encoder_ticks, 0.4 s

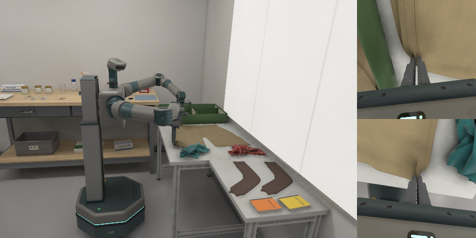R joints 100 54 -101 128 93 -84 73, 475 -257 828, 0 1 -100, 0 -100 -1, 3. L joints 105 30 -112 102 100 -73 68, 605 138 814, 0 -1 -100, 0 -100 1, 6. Torso joints 563. Base. Camera 146 -1868 1536, 21 93 -31, 98 -20 4
3188,2667,900,3509,3104,1093,2880,3,3241,2390,772,3204,3185,1218,2819,6,563,0,0,2048

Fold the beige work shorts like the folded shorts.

3266,2639,933,3431,3204,1031,2830,0,3270,2382,794,3168,3223,1176,2787,7,563,0,0,2048
